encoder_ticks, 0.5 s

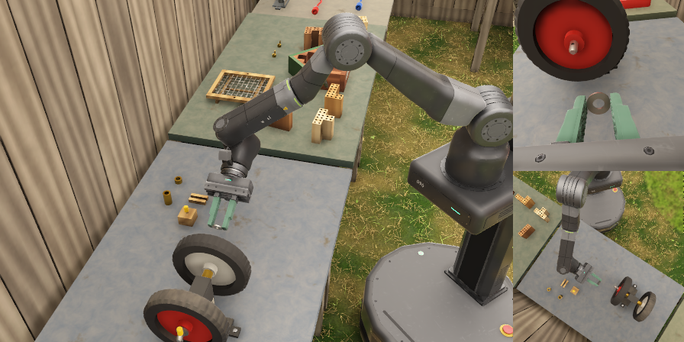R joints 30 66 56 78 63 65, 743 -186 113, 69 61 -40, 66 -75 0, 26. Torso joints 485. Camera 1122 668 1086, -38 -65 -66, -85 52 -3
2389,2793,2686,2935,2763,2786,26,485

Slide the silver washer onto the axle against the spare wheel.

2365,2859,2696,3188,2868,2627,0,485
